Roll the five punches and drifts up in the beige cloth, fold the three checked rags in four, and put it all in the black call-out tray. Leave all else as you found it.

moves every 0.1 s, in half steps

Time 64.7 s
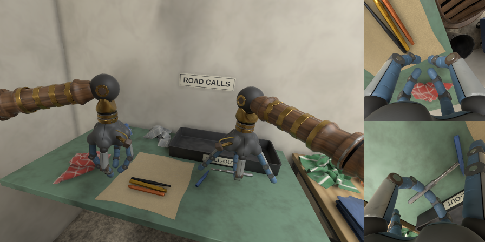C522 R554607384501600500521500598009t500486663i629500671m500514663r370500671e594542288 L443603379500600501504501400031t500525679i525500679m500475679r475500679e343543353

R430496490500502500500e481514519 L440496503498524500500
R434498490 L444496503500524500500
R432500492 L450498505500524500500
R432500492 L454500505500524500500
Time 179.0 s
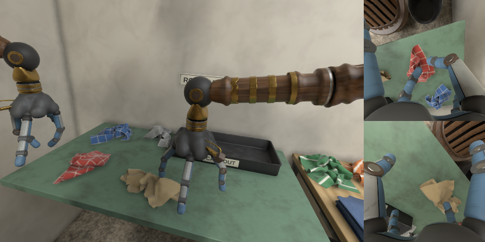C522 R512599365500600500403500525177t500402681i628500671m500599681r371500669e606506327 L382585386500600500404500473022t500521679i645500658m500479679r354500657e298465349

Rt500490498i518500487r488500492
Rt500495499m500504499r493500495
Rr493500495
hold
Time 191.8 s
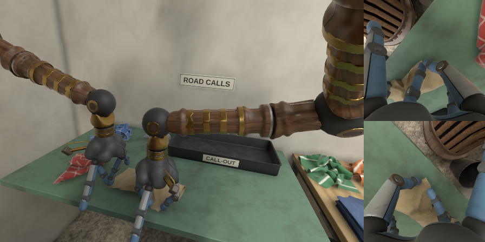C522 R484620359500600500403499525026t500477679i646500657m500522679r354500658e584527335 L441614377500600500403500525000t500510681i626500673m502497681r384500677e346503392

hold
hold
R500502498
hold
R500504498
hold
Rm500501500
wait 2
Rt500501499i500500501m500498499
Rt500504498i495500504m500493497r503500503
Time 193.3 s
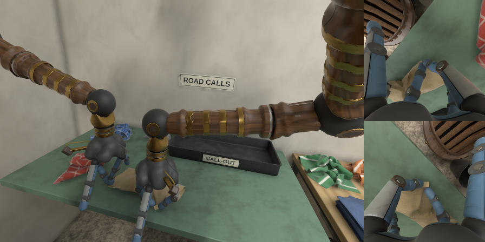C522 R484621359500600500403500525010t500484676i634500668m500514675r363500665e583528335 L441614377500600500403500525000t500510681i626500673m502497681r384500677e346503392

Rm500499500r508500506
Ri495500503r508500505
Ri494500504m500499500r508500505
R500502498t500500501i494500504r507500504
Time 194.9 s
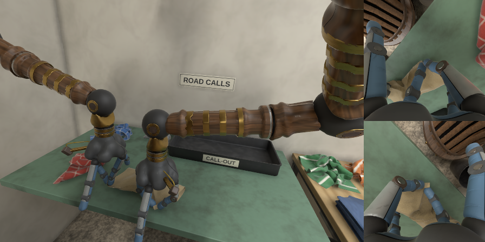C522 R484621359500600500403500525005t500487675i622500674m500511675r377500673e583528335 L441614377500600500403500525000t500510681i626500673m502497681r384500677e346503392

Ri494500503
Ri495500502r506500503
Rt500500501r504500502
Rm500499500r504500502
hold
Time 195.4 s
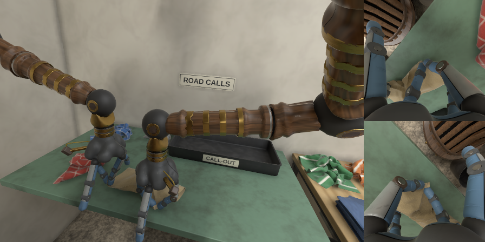C522 R484621359500600501403500525003t500488675i616500677m500510675r381500676e583528335 L441614377500600500403500525000t500510681i626500673m502497681r384500677e346503392

Rm500498499
hold
Rt500500501
Rm500499500
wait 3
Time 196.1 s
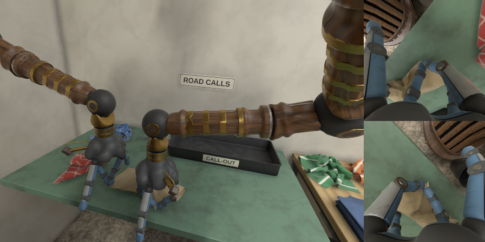C522 R485621359500600501403500525001t500489676i616500677m500509675r382500676e583528335 L441614377500600500403500525000t500510681i626500673m502497681r384500677e346503392

Rt500503499m500494497r502500501
Rt500504498m500493496
Rm500493496
Rt500504498r503500501
hold
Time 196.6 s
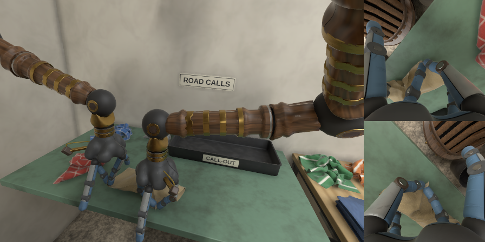C522 R485621359500600501403500525000t500489675i616500677m500509675r382500676e583528335 L441614377500600500403500525000t500510681i626500673m502497681r384500677e346503392

hold
R502498496 L500498498
R506492494 L500496496
R512484493 L498492494
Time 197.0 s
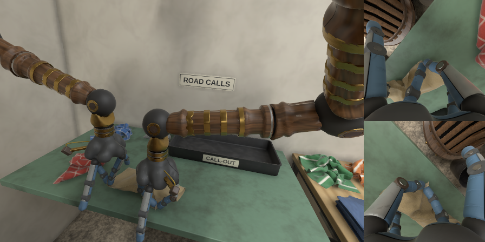C522 R485620359500600500403500525000t500489676i616500677m500509675r383500676e584527335 L440614377500600500403500525000t500510681i626500673m502497681r384500677e346503392

R517476491 L498490494
R521474491 L498490494
R520476493 L500490496
R522478493 L500490498
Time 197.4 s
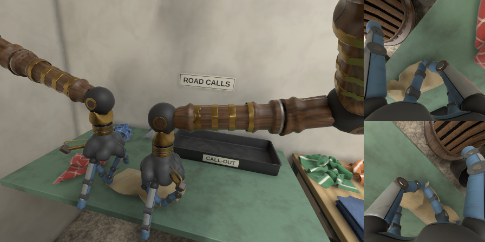C522 R489615357499600500403499525000t500489676i616500677m500509675r384500677e588524333 L440612376500600500403500525000t500510681i626500673m502497681r384500677e345502392

R522478493 L500490498
R524480493 L500488496
R522480493 L500486496
R524480493 L500486498
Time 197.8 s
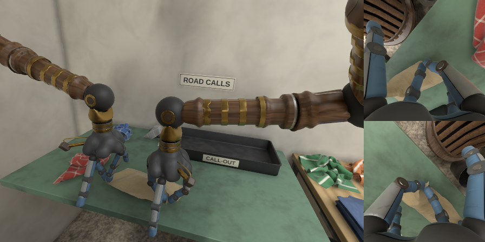C522 R494611356499600500403499525000t500489676i616500677m500509675r384500677e593520331 L440609376500600500403500525000t500510681i626500673m502497681r384500677e345501393

R524482493 L500488498
R520486495 L500490498
R514490497 L500492500
Rm500492496
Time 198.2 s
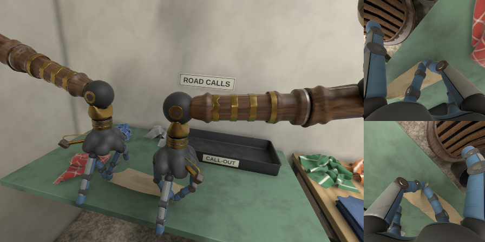C522 R498608356499600500403499525001t500489676i616500677m500509675r384500677e597517329 L440607376500600500403500525000t500510681i626500673m502496681r384500677e345500393

hold
R502500498
Rt500505497
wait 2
R502494500 L500494502
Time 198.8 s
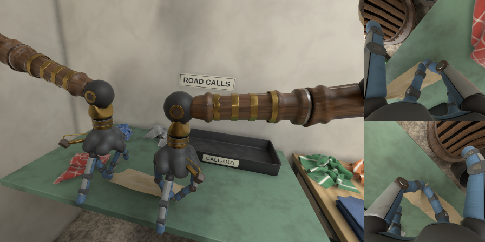C522 R499608356499600500403499525001t500489676i616500677m500509676r384500677e597517329 L440607376500600500403500525000t500510681i626500673m502496681r384500677e345500393

R502486506 L502486506
R503478512 L501480512
R505474518 L503474516
R505470520 L507472520
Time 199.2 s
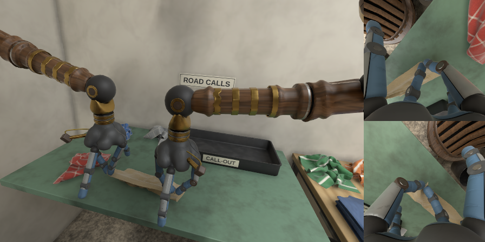C522 R499603359499600500403499525001t500489676i616500677m500509675r384500677e598515330 L441603379500600500403500525000t500510681i626500673m502497681r384500677e345497394

R507470522 L507472522
R507472524 L507472524
R507476524 L507474524
R507476524 L507476524
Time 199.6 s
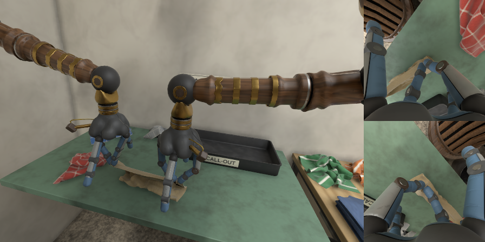C522 R500597364499600500403499525000t500489676i616500677m500509675r384500677e599511333 L443597384500600500403500525000t500510681i626500673m502497681r384500677e345493396

R509476527 L507478526e507476512
R508478529 L506478528
R508482529 L508480529
R508484529 L508484531
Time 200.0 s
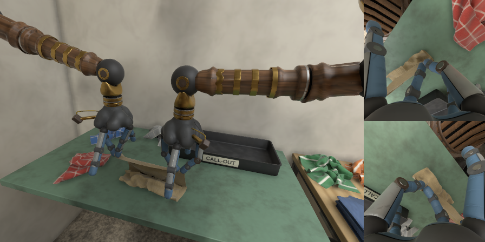C522 R502593370499600500403499525000t500489676i616500677m500509675r384500677e599508335 L444593390500600499403500525000t500510681i626500673m502497681r384500677e347488398

R510488533 L508488533
R510490533 L508490533
R510492533 L508492533
R510494533 L508494533
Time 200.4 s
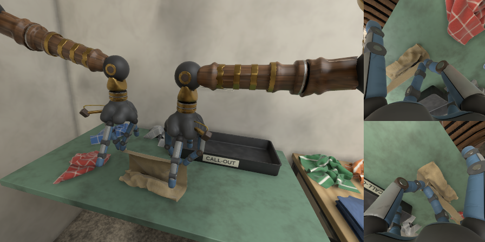C522 R504591379499600500403499525000t500489676i616500677m500509675r384500677e599506337 L446591399500600499403500525000t500510681i626500673m502497681r384500677e348486400

R510496533 L508496533
R507498524 L507496526
R505498516e497490510 L503498516
L502498506
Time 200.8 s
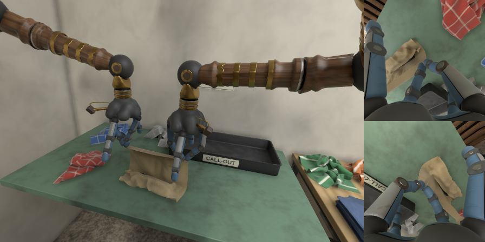C522 R506590385499600500403499525000t500489676i616500677m500509675r384500677e598504338 L448590405500600499403500525000t500510681i626500673m502497681r384500677e350485401

L500498500
hold
hold
hold
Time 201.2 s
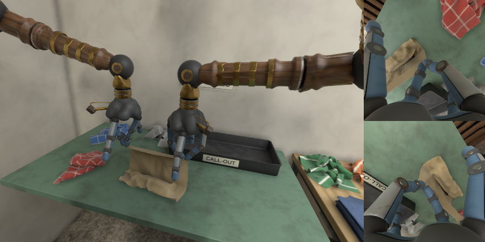C522 R506590385499600500403499525000t500489676i616500677m500509675r384500677e598504339 L448590405500600500403500525000t500510681i626500673m502497681r384500677e350485401

R498500492 L498500492
R497500482 L495500484
R494500472 L493500474e498498500
R490502463 L492502465
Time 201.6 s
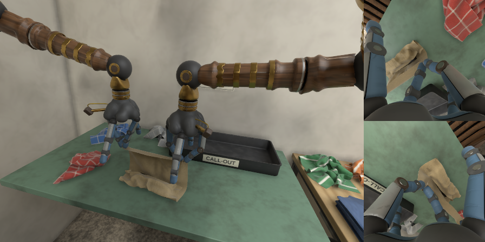C522 R504591381499600500403499525000t500489676i616500677m500509675r384500677e599505338 L447591401500600500403500525000t500510681i626500673m502497681r384500677e349485400

R488504459 L490504461
R488506459 L490504461
R490508459 L490508463
R490510461 L492510461
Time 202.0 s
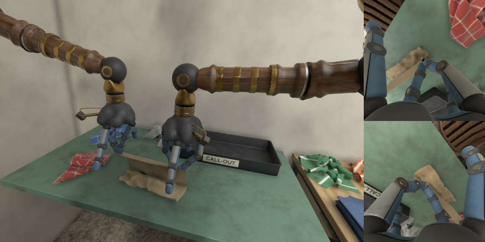C522 R502592372499600501403499525000t500489676i616500677m500509675r384500677e599507335 L445592393500600500403500525000t500510681i627500673m502497681r384500677e347487399

R492514461 L492514463
R492516465 L490518463
R492520465 L492520465
R492524467 L492522467
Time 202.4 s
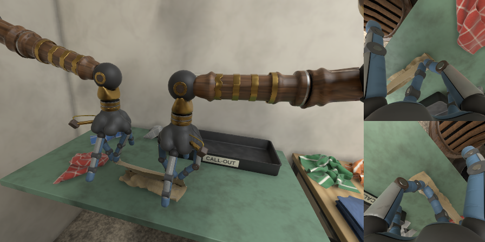C522 R500596365499600500403499525000t500489676i616500677m500509675r384500677e599511333 L443596386500600500403500525000t500510681i627500673m502497681r384500677e346491397

R494526468 L492526469
R494526472 L494526472
R494528472 L494528472
R495530474 L493530474
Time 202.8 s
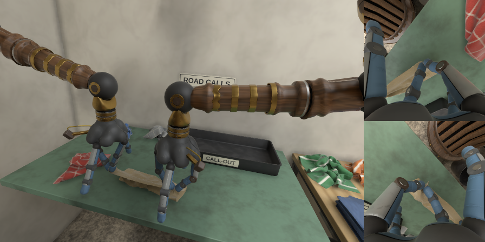C522 R499603359499600500403499525000t500489676i616500677m500509675r384500677e598515331 L442603379500600500403500525000t500510681i627500673m502497681r384500677e345496395

R495530476 L493532478
R495532478 L495534480e504518496
R497536484 L497534484
R499538486 L497536486
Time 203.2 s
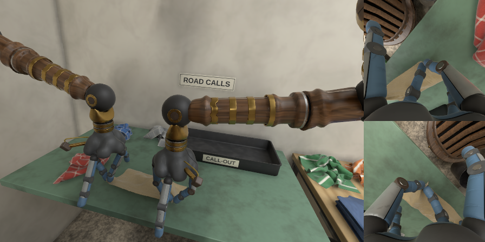C522 R498611355499600500403499525000t500489676i616500677m500509675r384500677e596519329 L441611376500600500403500525000t500510681i627500673m502497681r384500677e346501393

R499536490 L497536490
R498536492 L497536490
R498528494 L498528494
R500520496 L500520496
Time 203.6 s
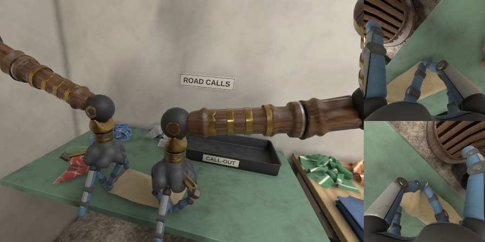C522 R497618354499600500403499525000t500489676i616500677m500509675r384500677e595522327 L440618374500600500403500525000t500510681i627500673m502497681r384500677e347506391

hold
R500502498
L500498498
hold
Li503500498m498518490
Rt500502499i508500497m500496497r492500496 Lt500490493i505500496m498511494r492500496
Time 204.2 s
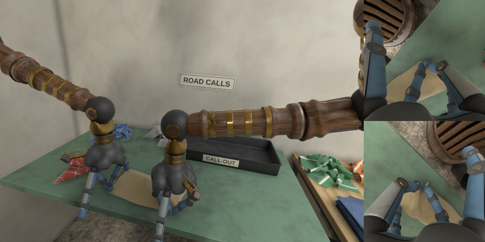C522 R497619354499600500403499525000t500489676i616500677m500509675r384500677e595523327 L440619374500600500403500525000t500510681i627500673m502497681r384500677e347506391

Rt500496501i520500489m500504501r483500491 Lt500503498i508500494m498495499r483500491
Rt500492503i527500483m500510503r477500486 Lt500510499i515500489m498485500r479500487
Rt500491503i522500485m500511504 Lt500508497i515500488m497479500r481500488
Rt500494502i513500490m500508503r486500489 Lt500507498m498480498r485500489
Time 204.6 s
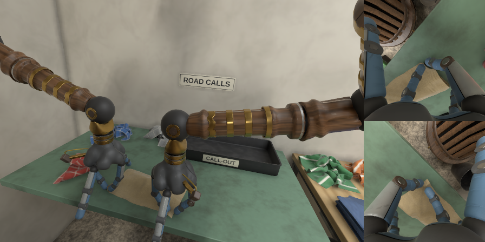C522 R497619354499600500403499525014t500482678i641500662m500516678r364500665e595523327 L440619374500600500403500525011t500518680i636500666m501488680r364500666e347506391

Rr491500493 Lt500502499i506500495m499491499r490500492
R500498498i502500498 Li506500495m500499499r494500495
Rr496500497
hold
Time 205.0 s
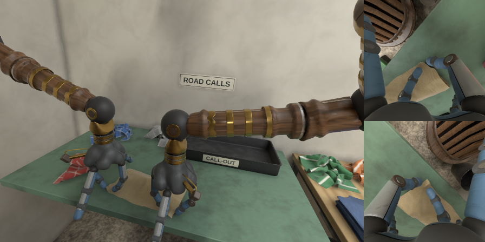C522 R497619354499600500403499525020t500480679i645500659m500520679r355500658e595523327 L440619374500600500403500525022t500520679i640500663m500479679r354500658e347506391

Ri502500498 Li505500496
Li505500496
Li505500496
R500500496
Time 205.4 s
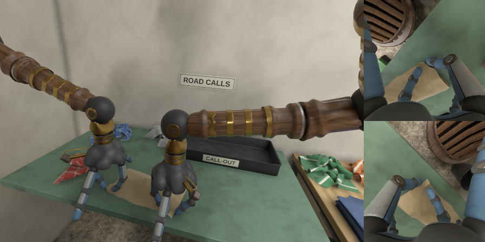C522 R497619354499600500403499525020t500480679i644500660m500520679r354500657e595523327 L440619374500600500403500525021t500520679i644500659m500480679r354500657e347506391

R499500490e500496504 L496498492
R497498482t500498500m500503500 L493498484t500503500m500497500
R499492476t500492500m500508500 L485492477t500509500m500491500
R504486472t500487500m500514500 L475486477t500514500m500486500
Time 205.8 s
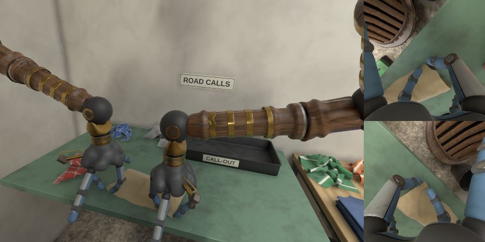C522 R497619351499600500403499525022t500479679i644500660m500521679r354500657e595522326 L439618372500600500403500525023t500522679i646500658m500479678r354500657e345506390

R515478479t500483500m500517500 L471478486t500517500m500482500
R525470485t500482500m500519500 L470472496t500518500m500481500
R531468490t500483500m500519500 L472468502t500516500m500482500
R531470492500502500500m500513500 L472470504500498500500
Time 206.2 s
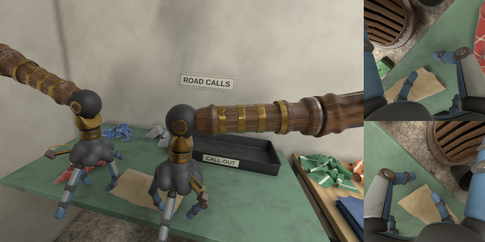C522 R502612347499600501403499525066t500456679i644500660m500542679r354500657e600518324 L432612370500600500403500525068t500544679i646500658m500457678r354500657e339500389

R528476496500514500500t500494500 L476474507500486500500
R526480499498526498500 L481480509500472500500
R528482508498532500500 L483482515500468500500
R529484514500534500500 L483484519500468500500
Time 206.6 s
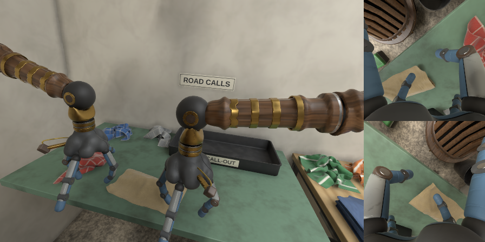C522 R508608348499600500409499541079t500451679i644500660m500549679r354500657e605516317 L428608373501600500400501508080t500549679i646500658m500450678r354500657e331498384

R533486518500532498500 L487484525500468500500
R533484522500530498500 L486486527500468500500
R533484524500528500500 L486486529500470502500
R533486522500526500500 L488486527500474502500
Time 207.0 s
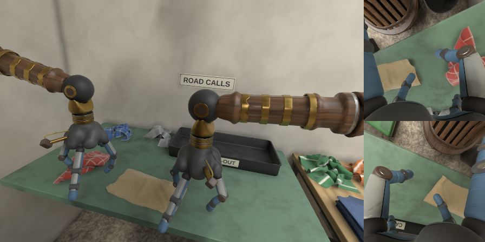C522 R514605352500600500419500559079t500450679i644500660m500549679r354500657e608516310 L425605379501600500401501487080t500549679i646500658m500450678r354500657e326499379

R527490518500522500500 L493488522502480500500
R517494511500514500500 L493492514502486500500
R508496504500506498500
L498498500
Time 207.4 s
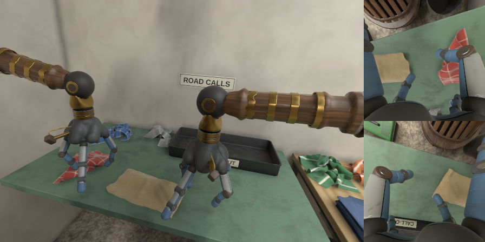C522 R519603356500600499429500570079t500450679i644500660m500549679r354500657e610516307 L423603383500600500404500473080t500549679i646500658m500450678r354500657e325499377

hold
hold
R498498500502494500500t500499500m500501500 L496496500t500498500m500502500
R494496502502486500500 L490490501500502500500t500492500m500507500
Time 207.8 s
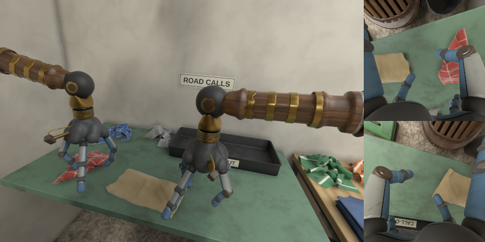C522 R519603356500600500427500569080t500450679i644500660m500550679r354500657e609516307 L423603383500600500404500473079t500549679i646500658m500450678r354500657e324499377

R492494506500478500500 L482486505500504500500t500488500m500511500
R489492509500472500500 L474482507500506500500t500488500m500511500
R487492511500468500500 L471480508500506500500t500488500m500511500
R483494509500468500500 L473482509500506500500t500488500m500511500
